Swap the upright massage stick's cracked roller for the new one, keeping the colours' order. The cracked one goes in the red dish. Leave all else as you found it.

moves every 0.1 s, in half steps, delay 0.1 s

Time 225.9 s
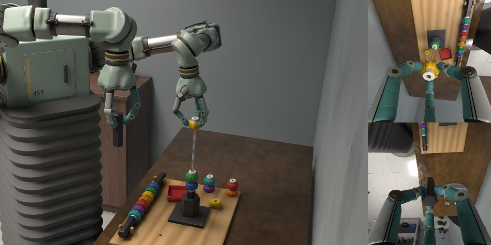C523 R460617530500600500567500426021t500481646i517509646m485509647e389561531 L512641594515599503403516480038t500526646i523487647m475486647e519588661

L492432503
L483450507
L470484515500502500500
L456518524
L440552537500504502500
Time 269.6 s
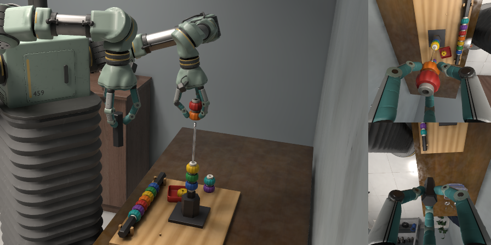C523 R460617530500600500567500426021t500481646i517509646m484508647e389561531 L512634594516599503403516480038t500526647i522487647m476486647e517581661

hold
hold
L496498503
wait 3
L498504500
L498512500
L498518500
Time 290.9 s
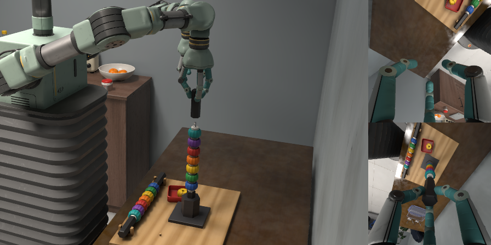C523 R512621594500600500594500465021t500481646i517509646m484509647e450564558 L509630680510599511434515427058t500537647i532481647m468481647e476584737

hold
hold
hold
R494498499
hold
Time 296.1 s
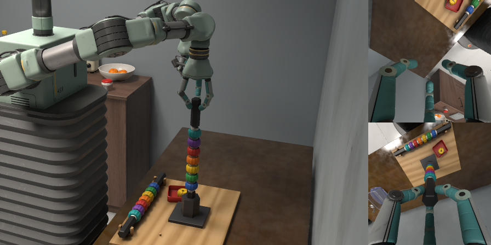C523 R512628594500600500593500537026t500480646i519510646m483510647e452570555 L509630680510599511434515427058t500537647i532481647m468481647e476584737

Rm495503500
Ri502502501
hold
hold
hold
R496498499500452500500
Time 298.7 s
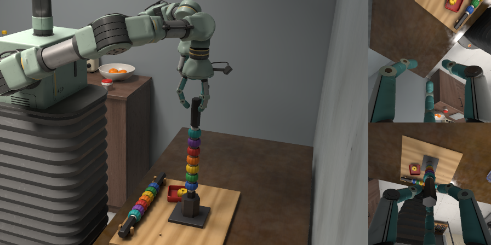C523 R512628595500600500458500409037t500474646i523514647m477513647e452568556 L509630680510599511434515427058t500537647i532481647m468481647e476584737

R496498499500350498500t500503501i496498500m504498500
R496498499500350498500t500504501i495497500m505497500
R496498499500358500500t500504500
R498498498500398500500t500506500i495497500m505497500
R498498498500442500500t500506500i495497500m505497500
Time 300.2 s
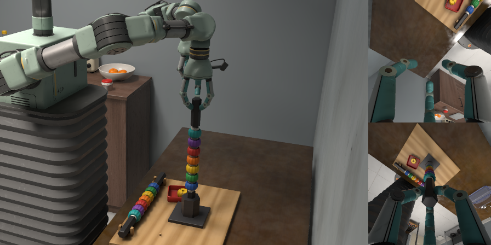C523 R512628595500600500482500402020t500482646i516509647m485510647e452568557 L509630680510599511434515427058t500537647i532481647m468481647e476584737

R495496497500652500500
R495496497500652500500
R496496499500650500500
R496496499500650500500
R496498499500650500500
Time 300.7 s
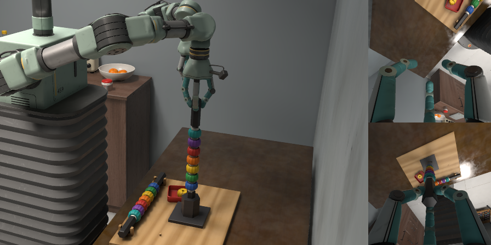C523 R512628595500600500408500460020t500482646i516509647m485510647e452568556 L509630680510599511434515427058t500537647i532481647m468481647e476584737

R496498499500652500500e507514503
R496496499500650500500
R496496499502650500500
R496496499500650500500i483492491m515489491
R496498499500652500500
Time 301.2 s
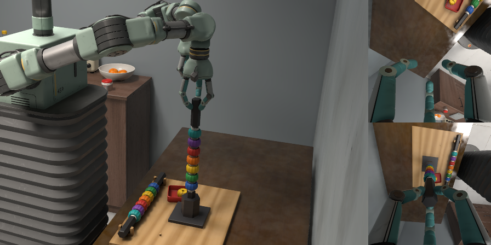C523 R512628595500600500429500571020t500482646i516509647m485510647e452569556 L509630680510599511434515427058t500537647i532481647m468481647e476584737

R496498499500652500500
R496496499500650500500
R496496499500650500500
R496496499500650500500
R496496499500650498500
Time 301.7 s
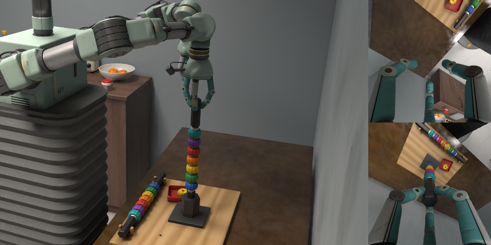C523 R512628595500600500530500595020t500482646i516509647m484509647e452570556 L509630680510599511434515427058t500537647i532481647m468481647e476584737

R496496499502642498500t500510496i487494494m512492494
R495496497502602500500t500503499i495498498m504497498
R495496497502556500500t500499500i501500500m499500500
Rt500498500i502501500m498501500
R496498499t500497500i503502500m497501500
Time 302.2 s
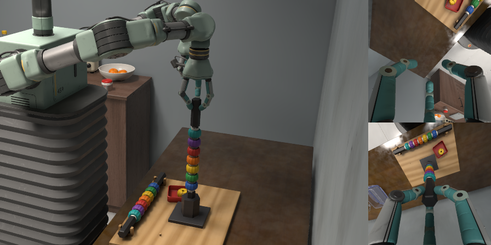C523 R512628595500600501592500539023t500481647i517510647m483510647e453571555 L509630680510599511434515427058t500537647i532481647m468481647e476584737

Rt500496500i503502500m497502500
Rt500494500i505504500m494503500
Ri504503500
hold
Rm499501500
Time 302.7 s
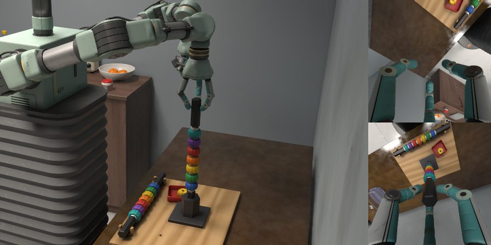C523 R512628595500600501593499536035t500474647i522513647m478513647e453571555 L509630680510599511434515427058t500537647i532481647m468481647e476584737

hold
hold
R496498499500452500500
R496498499500402500500
R496496499498364498500
R496496499500352498500
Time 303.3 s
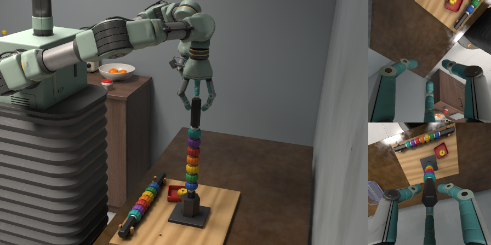C523 R512628595500600501583500556038t500473647i523514647m477514647e453570555 L509630680510599511434515427058t500537647i532481647m468481647e476584737

R496498499500348500500
R496498499500346500500
R498498498498346500500
R498498498498346498500
R496498499500348498500
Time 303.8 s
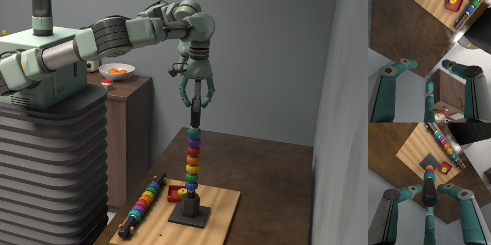C523 R512628595500600500488500599038t500473647i523514647m477514647e452570556 L509630680510599511434515427058t500537647i532481647m468481647e476584737

R496498499500348500500
R495498497500348500500
R496498499500346500500
R496498499500346498500
R496496499500346498500
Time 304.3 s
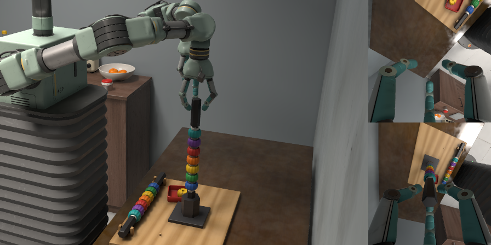C523 R512628595500600500406500534038t500473647i523514647m477514647e452569556 L509630680510599511434515427058t500537647i532481647m468481647e476584737

R496496499500346498500
R495496497498348500500
R496498499498348500500
R496498499500348500500
R496498499500346500500
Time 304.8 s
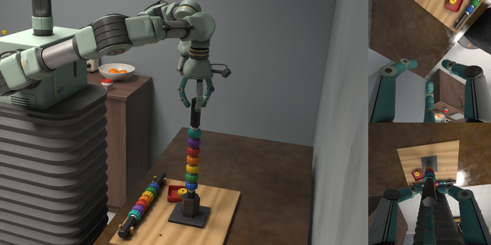C523 R512628595500600500428500431038t500473647i523514647m477514647e452568556 L509630680510599511434515427058t500537647i532481647m468481647e476584737

R496498499500346500500
R496498499500346498500
R496498499500346500500t500505500i496497500m505497500
R496496499500348500500t500506500i495497500
R496498499500356500500t500506500i495497500m505497500
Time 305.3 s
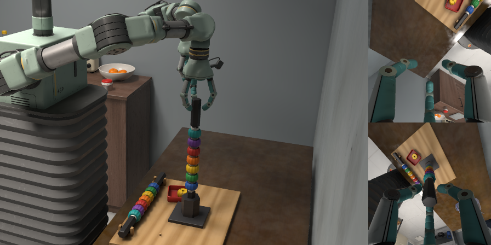C523 R512628595500600500531500405036t500474647i523513647m477513647e452568556 L509630680510599511434515427058t500537647i532481647m468481647e476584737

R496498499500396500500t500506500i495497500m505497500
R496498499500442500500t500506500i495497500m505497500
Rt500506500i495497500m506497500
R498498498500504500500t500503498i496497497m505497497
R497498496500550500500t500508496i490493494m512494494
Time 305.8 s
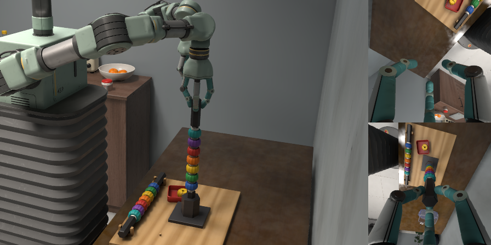C523 R512628595500600500583500445023t500481648i517510648m482510648e452568557 L509630680510599511434515427058t500537647i532481647m468481647e476584737

R497500496500598500500t500513493i484490490m517491489
R496498499500632500500t500514493i483490490m517490490
R496496499500648498500i483491490
R496496499500652498500
R496496499502652498500
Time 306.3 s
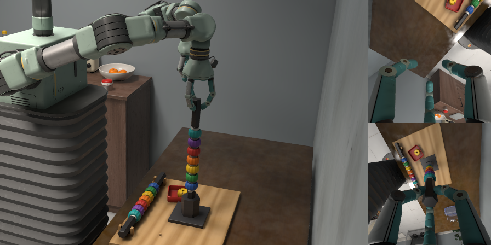C523 R512628595500600500533500406020t500482646i516509646m485510647e452568557 L509630680510599511434515427058t500537647i532481647m468481647e476584737

R496496499502652500500i483492491
R496496499502654500500
R496496499500654500500
R496496499500654500500
R496496499500654500500
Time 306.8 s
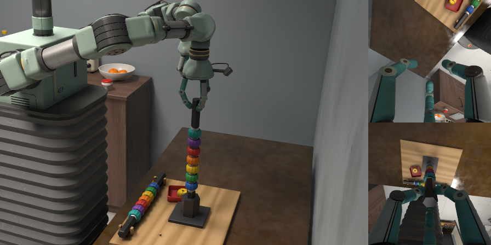C523 R512628595500600500431500428020t500482646i516509646m484510647e452568556 L509630680510599511434515427058t500537647i532481647m468481647e476584737

R496496499502654500500
R496496499502654500500
R495496497502652500500
R495496497500652500500m515489491
R496496499500654500500
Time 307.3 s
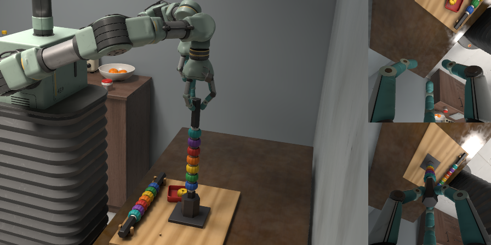C523 R512628595500600501405500530020t500482646i516509646m484510647e452569556 L509630680510599511434515427058t500537647i532481647m468481647e476584737

R496496499500654500500e507512505
R496496499500654500500
R496496499502654500500
R496496499502654500500
R496496499502654500500
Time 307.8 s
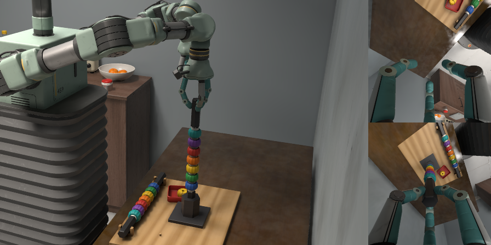C523 R512628595500600500485500599020t500482646i516509646m484509647e452570556 L509630680510599511434515427058t500537647i532481647m468481647e476584737

R496496499500652500500
R496496499500652500500
R496496499500644500500t500510496i487494494m512491494
R496496499502604500500t500503498i495498498m504497498
R496496499502558500500t500499500i501500500m499500500
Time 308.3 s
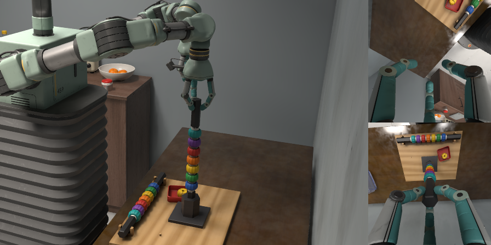C523 R512628595500600500581500558021t500482647i516509646m484509647e453570556 L509630680510599511434515427058t500537647i532481647m468481647e476584737

Rt500498500i502501500m498501500
Rt500497500i503502500m498502500
Rt500496500i503502500m497502500
Rt500494500i505504500m495503500
Ri504503500
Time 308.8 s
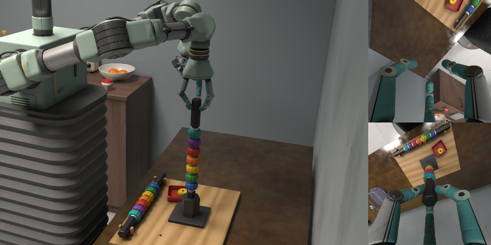C523 R512628595500600501593500536028t500478647i519511647m481511647e453571555 L509630680510599511434515427058t500537647i532481647m468481647e476584737

hold
hold
hold
hold
R496498499500450500500
R496498499500400500500
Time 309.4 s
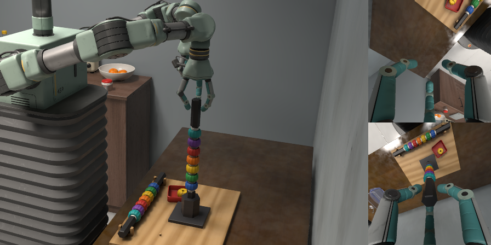C523 R512628595500600501593500536037t500473647i523513647m477514647e453571555 L509630680510599511434515427058t500537647i532481647m468481647e476584737

R496498499500364498500
R496498499500352498500
R496498499500348498500
R495498497498346500500
R496498499498346500500
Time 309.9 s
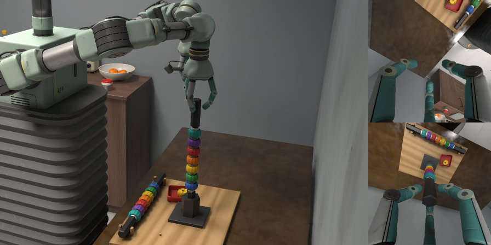C523 R512628595501600501532499595038t500473647i523513647m477514647e452570555 L509630680510599511434515427058t500537647i532481647m468481647e476584737

R496498499498346500500
R496498499500348500500
R496498499500348500500
R496496499500346500500
R496496499500346498500
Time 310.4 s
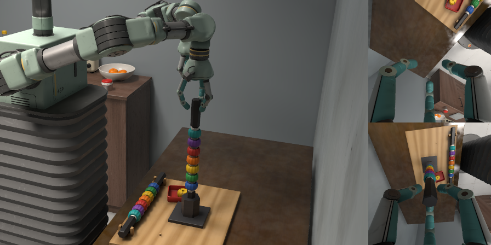C523 R512628595500600500429500571038t500473647i523513647m477514647e452569556 L509630680510599511434515427058t500537647i532481647m468481647e476584737

R496498499500346498500
R496498499500346498500
R495498497500346500500
R495498497500346500500
R496498499500348500500
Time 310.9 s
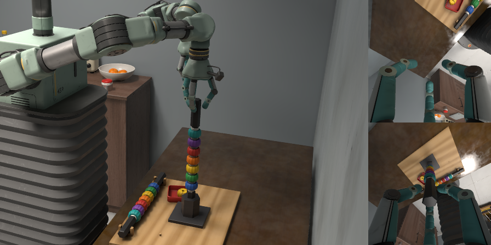C523 R512628595501600500402501478038t500473647i523513647m477514647e452569556 L509630680510599511434515427058t500537647i532481647m468481647e476584737

R496498499500348500500
R496496499500348498500
R496496499500346498500
R496496499500346498500
R496498499500346500500t500505500i496498500m505497500
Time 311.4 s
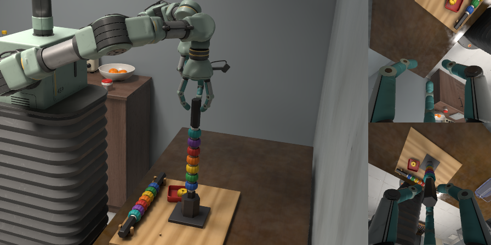C523 R512628595500600500487500401038t500473647i523513647m477514647e452568556 L509630680510599511434515427058t500537647i532481647m468481647e476584737

R496498499498346500500t500506500i495497500
R498498498498354500500t500506500m505496500
R496498499500396500500t500506500i495497500m506496500
R496498499500442500500t500506500i495497500m506497500
Rt500501499i495497499m502499499
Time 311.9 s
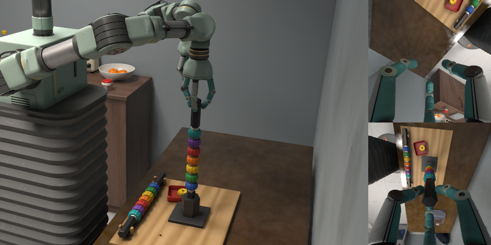C523 R512628595500600500579500439025t500480647i519511647m482510647e452568557 L509630680510599511434515427058t500537647i532481647m468481647e476584737

R496498499500504500500t500504498i496497498m506497497
R498498498500550500500t500509496i490494495m512494494
R498498498500598500500t500511495i488493493m515493492
R496498499500634500500m514492493
R496498499500648500500m513492493
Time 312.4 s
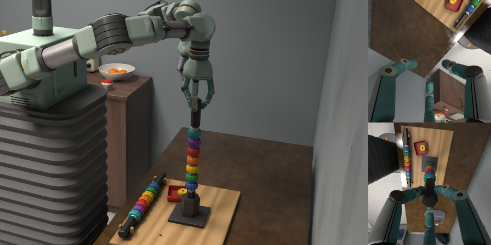C523 R512628595500600500570500428021t500482647i517509647m484509647e452568557 L509630680510599511434515427058t500537647i532481647m468481647e476584737

R496496499502652500500i487494494m513491493
R496496499502654498500t500511495i485493493m515490492
R495496497500654498500t500513494i484492491m516489490
R495496497500654500500i483491491m517489490
R496496499500654500500
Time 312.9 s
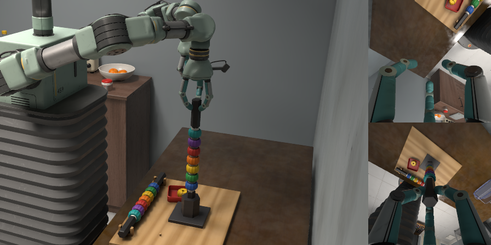C523 R512629595500600500469500405021t500482646i517509646m484509647e452568556 L509630680510599511434515427058t500537647i532481647m468481647e476584737

R496496499502654500500
R496496499502654500500
R496496499502652500500
R496496499500652500500
R496496499500654500500
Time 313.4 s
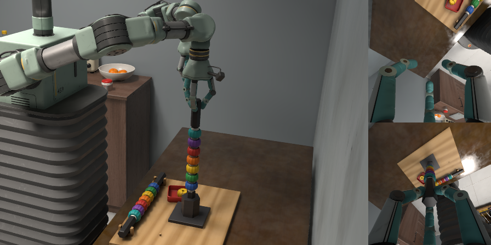C523 R512629595500600501401500486021t500482646i517509646m484509647e452569556 L509630680510599511434515427058t500537647i532481647m468481647e476584737

R496496499500654500500
R496496499500654500500
R496496499500654500500
R496496499502654500500e509514503
R496496499502654500500
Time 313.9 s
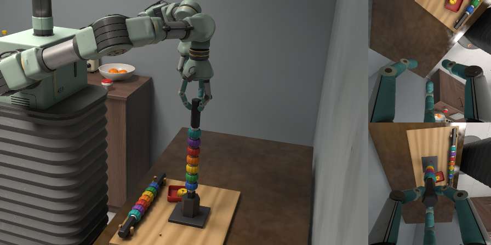C523 R512629595500600500444500583021t500482646i517509646m484509647e452569556 L509630680510599511434515427058t500537647i532481647m468481647e476584737

R495496497502654500500
R496496499500654500500
R496496499500654500500
R496496499500654500500
R496496499502644500500t500510495i487494493m513491493
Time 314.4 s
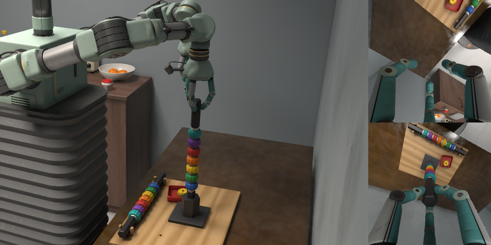C523 R512629595500600500549500587021t500482646i517509646m484509647e453570556 L509630680510599511434515427058t500537647i532481647m468481647e476584737

R496496499502604500500t500503499i495498498m504497498
Rt500499500i501500500m499500500
Rt500498500i502501500m498501500
R496498499500506500500t500497500i503502500m498502500
Rt500496500i503502500m497502500
